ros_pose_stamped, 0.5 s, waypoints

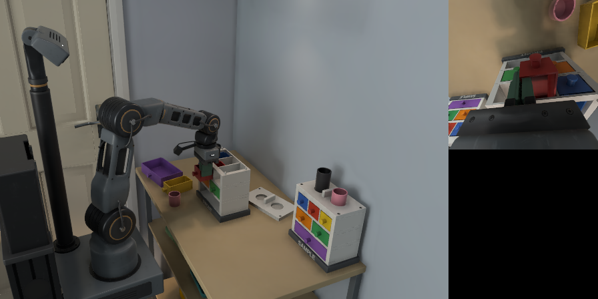R 430 118 173, -1 0 -100, 2 100 0, 2. Base. Camera -142 -1053 870, 44 79 -42, 88 -47 2
pose: {position: {x: 0.4302, y: 0.1182, z: 0.1733}, orientation: {x: -0.011, y: -1.000, z: 0.001, w: 0.005}}
gripper: {position: 0.0022}
base: {forward: 0.0000, left: 0.0000, turn_left: 0.000}

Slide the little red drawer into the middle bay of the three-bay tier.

pose: {position: {x: 0.4366, y: 0.1181, z: 0.1725}, orientation: {x: -0.011, y: -1.000, z: 0.001, w: 0.002}}
gripper: {position: 0.0243}
base: {forward: 0.0002, left: 0.0000, turn_left: 0.000}
